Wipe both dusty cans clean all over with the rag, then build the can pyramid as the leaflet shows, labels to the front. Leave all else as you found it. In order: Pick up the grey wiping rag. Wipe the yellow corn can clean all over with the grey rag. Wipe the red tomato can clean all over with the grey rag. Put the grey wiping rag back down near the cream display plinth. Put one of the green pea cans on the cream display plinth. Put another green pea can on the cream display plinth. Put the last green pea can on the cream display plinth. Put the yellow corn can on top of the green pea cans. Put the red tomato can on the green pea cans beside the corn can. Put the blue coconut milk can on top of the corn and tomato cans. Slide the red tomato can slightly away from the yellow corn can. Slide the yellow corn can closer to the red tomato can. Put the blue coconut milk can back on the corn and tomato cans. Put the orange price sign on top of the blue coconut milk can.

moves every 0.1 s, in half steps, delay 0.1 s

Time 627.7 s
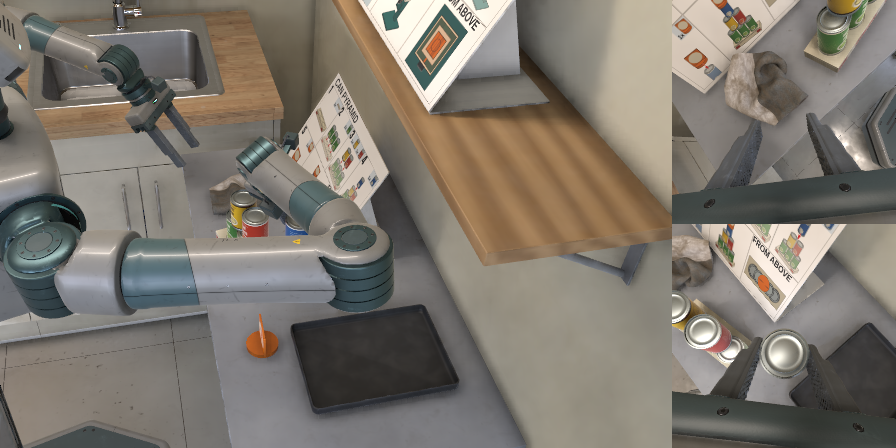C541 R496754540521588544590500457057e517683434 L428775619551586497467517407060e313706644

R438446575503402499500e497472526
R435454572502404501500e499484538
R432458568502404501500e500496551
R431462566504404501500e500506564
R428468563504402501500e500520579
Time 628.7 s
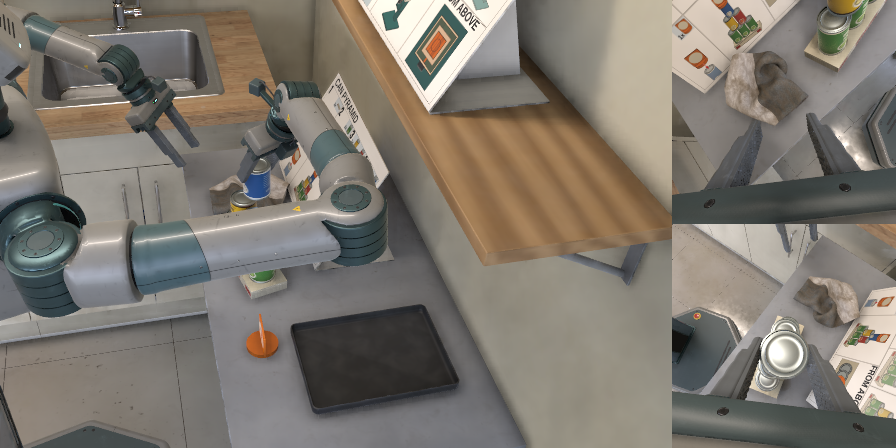C541 R470745565465587533569500573057e516687460 L428775619551586497467517407060e313706644

R479542509502476501500
hold
R497506497
hold
hold
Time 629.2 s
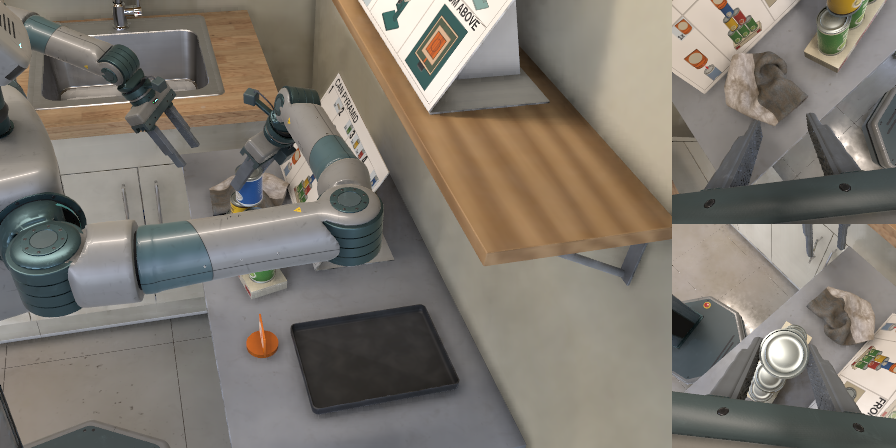C541 R467751567461587530561500580057e515692464 L428775619552586497467517407060e313706644

hold
R499510497
R498520499
R498528499
R498526499
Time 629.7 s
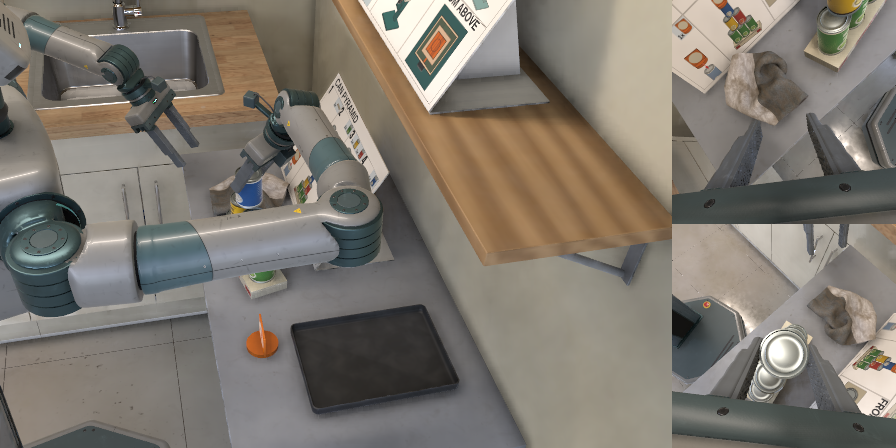C541 R467754567461587530561500580057e515693464 L428775619551586497467517407060e313706644

R499520497
R500514496
R500506496
R500502496500500500514
R499502497500500500512
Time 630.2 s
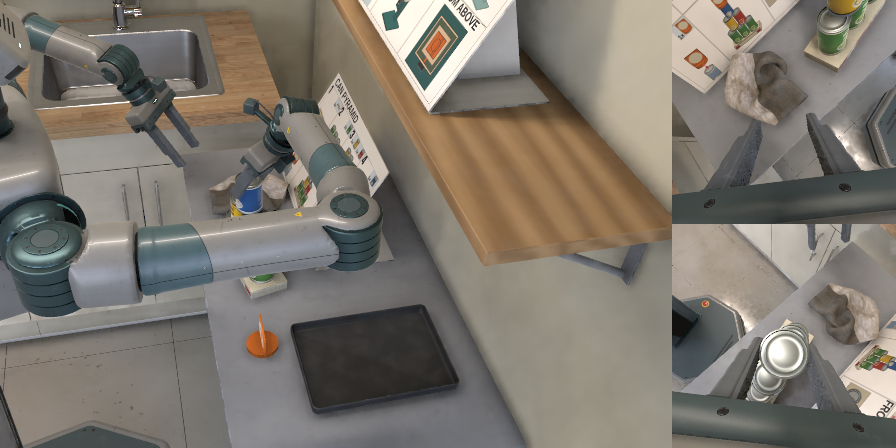C541 R467756567461587530561500580065e515695464 L428775619552586497467517407060e313706644

hold
hold
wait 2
R500484496
R503468493
R520450480500506500500
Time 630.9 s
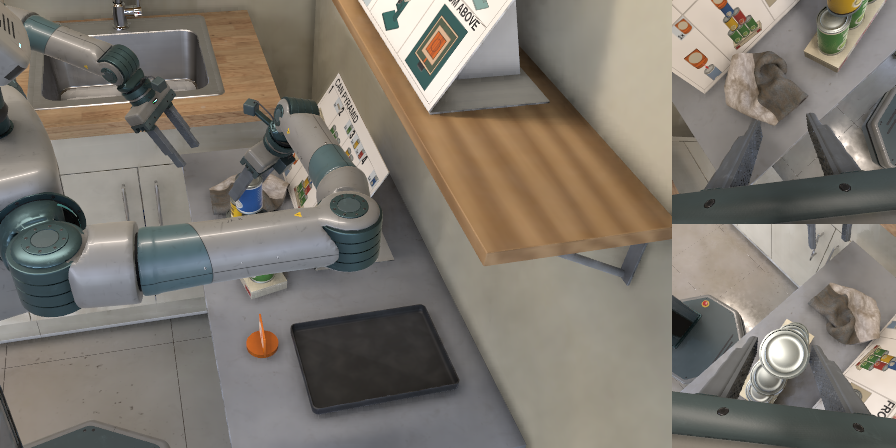C541 R467756567461587530561500580069e515694464 L428775619551586497467517407060e313706644

R540448462500512500475e508464450
R562484438500522500500e514486418
R574530417500532500500e515506390
R573568397500540500500e513534373
R564584385500542500500e508538358
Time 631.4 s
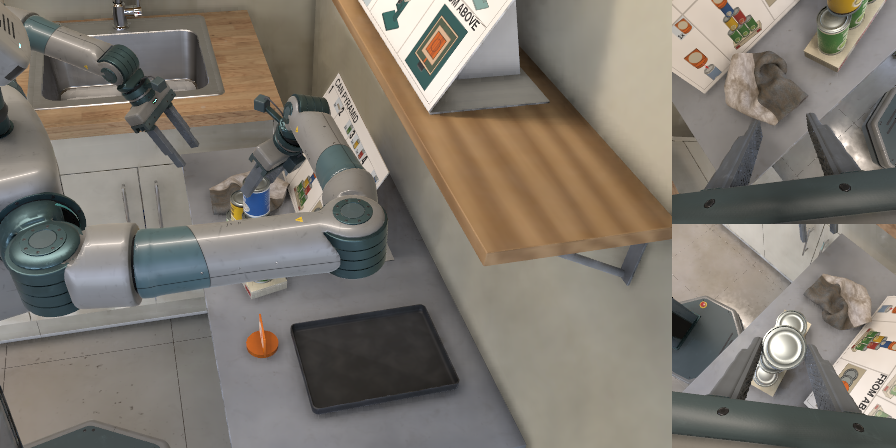C541 R477752559465587535570499572057e518691448 L428775619552586497467517407060e313706644

R549612369496544500500
R535622361492544499500
R515624356487542500500
R499610359491540501500
R488578359496540500500
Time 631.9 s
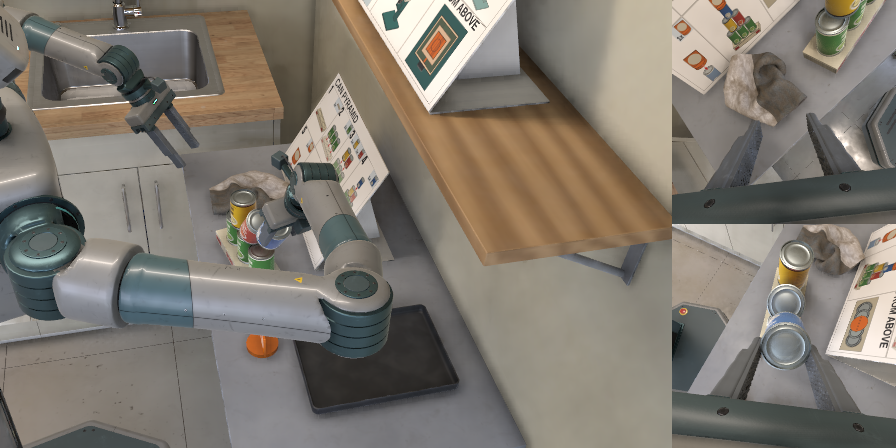C541 R486770534477587544588499548056e516700419 L429776618551586497467517407060e313707644

R479562351500538500500e452534348
R471556350500538500500e445532351
R469550360500534500500e440530364
R476536399499524502500e452522405
Re472510445
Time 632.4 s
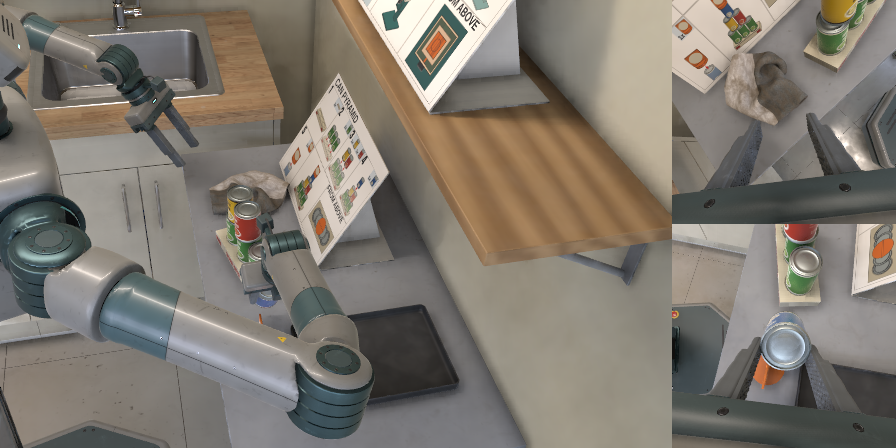C541 R482783506489587548597499524056e506707391 L428775618552586497467517407060e313706644

R491506478
hold
hold
hold
R498498495
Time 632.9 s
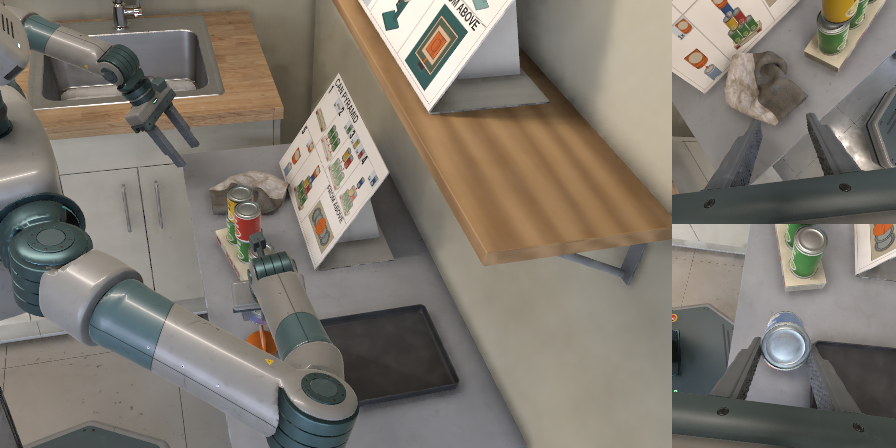C541 R481783502490587549598499520056e504707388 L428775619552586497467517407060e313706644

R498492495
R499482497
R503472503
R515474516494498498500
R529482532487498495500
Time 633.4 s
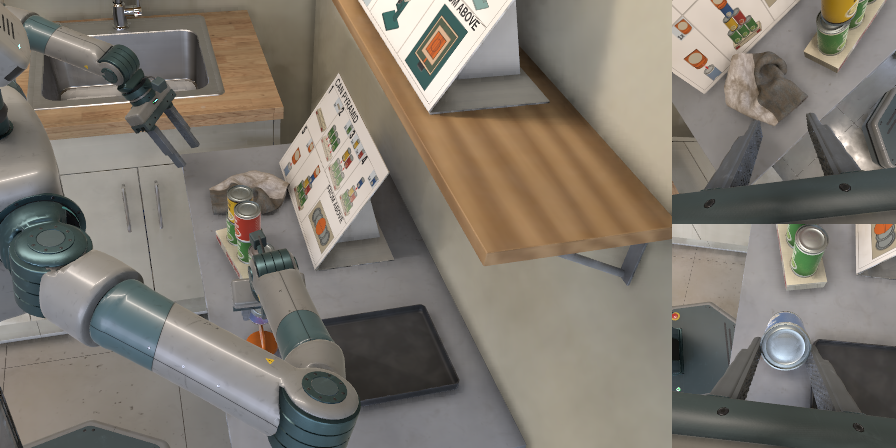C541 R481781502490588547598500521056e505705389 L429775619551586497467517407060e313706644

R548490550477496493500e550470606
R557496564471494491500e557462634
R565504571466492489500
R565514571462490488500
R566522569458490486500
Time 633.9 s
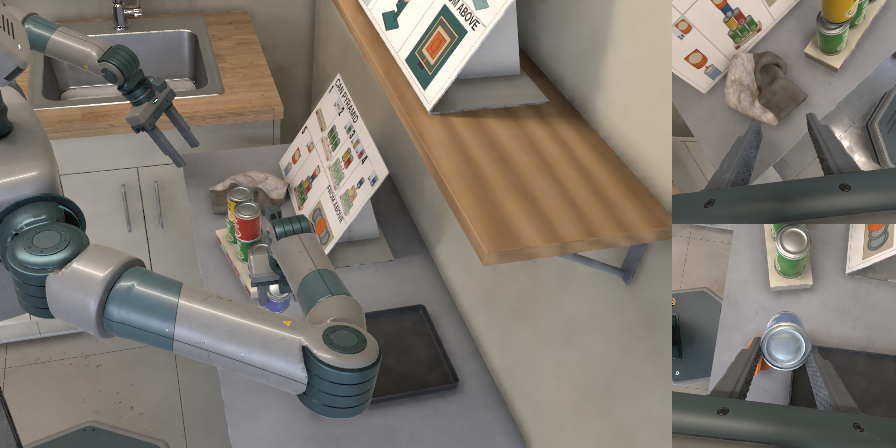C541 R491781512492595531597500524056e515699413 L429775619551586497467517407060e313707644

R567526568458492486500
R567530568460492487500
R562534564462492488500
R545540551464492489500
R528546534469494491500
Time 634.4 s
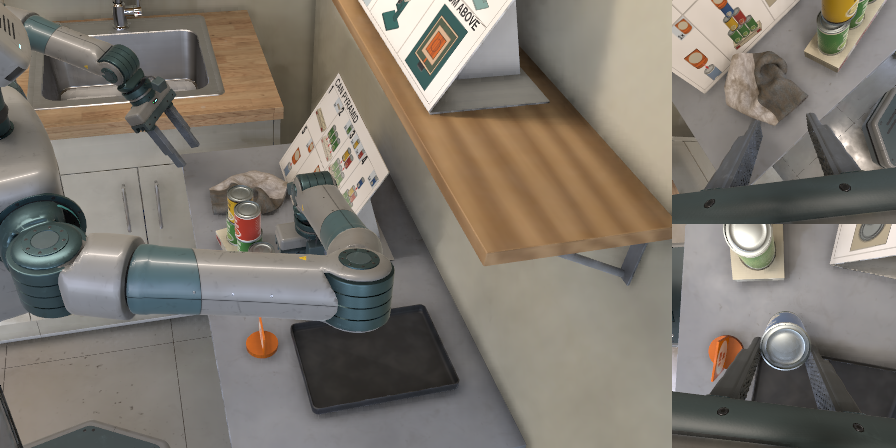C541 R504787526498600504595500530056e518697445 L428775619551586497467517407060e313706644

R513548518479496492500
R504544506e494516551
R502530501e496514528
hold
R499504497500500500500
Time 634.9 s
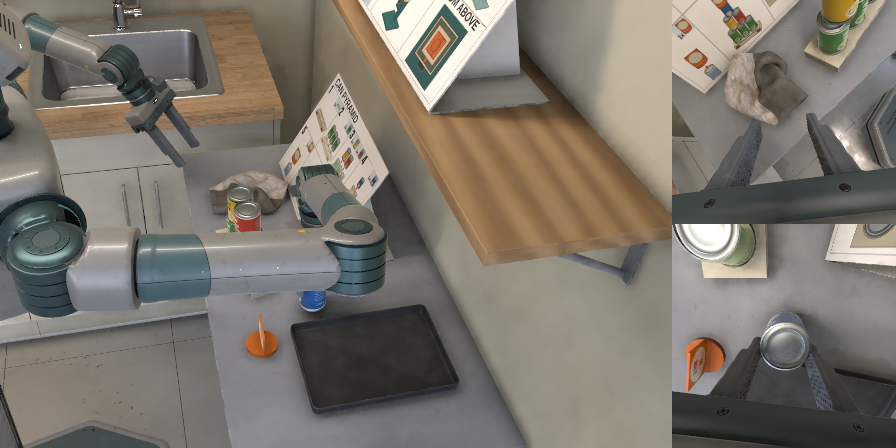C541 R506795529502600492595500532056e517700455 L428775619551586497467517407060e313706644

hold
hold
R499506497504500501500
R500514496506500500500
R500516494
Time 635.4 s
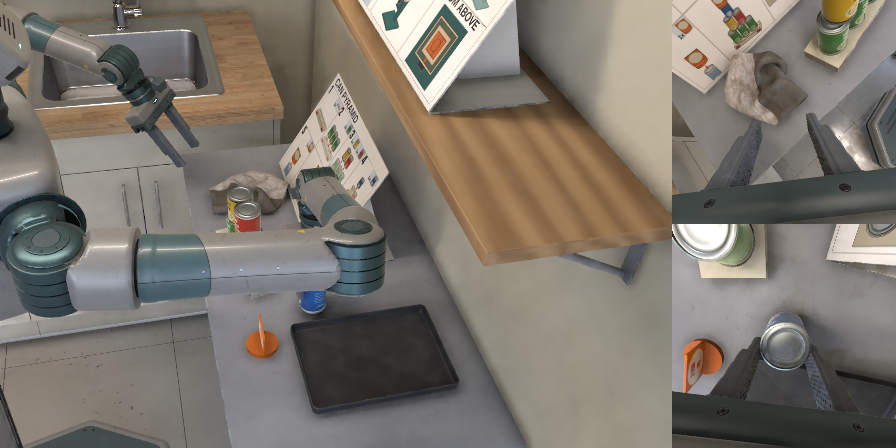C541 R506797529502600493595501532056e517701455 L428775619552586497467517407060e313706644

R500514496504500500500
hold
R499504497502500501517
hold
hold
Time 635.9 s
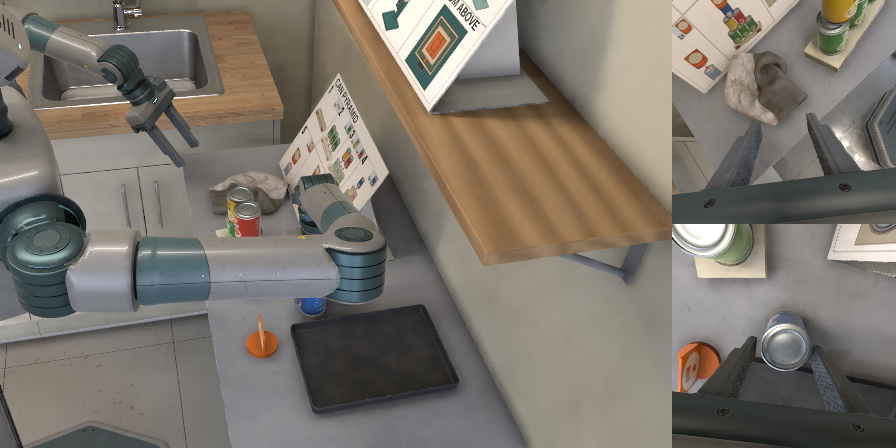C541 R506799529502600495595500532073e517702453 L428775619552586497467517407060e313706644

hold
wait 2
R499474497
R499446497
R496408499
R493386502498498499506
